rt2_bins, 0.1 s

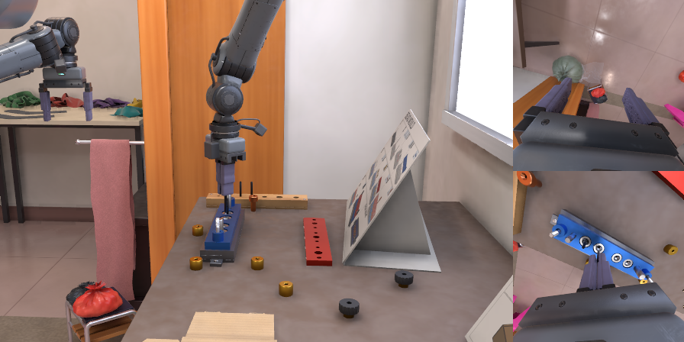R 245 -476 110, 0 0 -100, -84 -55 0, 5. L 457 -75 249, 0 0 -100, 0 100 0, 94. Base. Camera -973 -479 466, 97 -5 -25, -5 -100 0

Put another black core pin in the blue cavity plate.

0 128 128 127 128 128 128 255 128 128 128 128 128 128 0 128 128 128
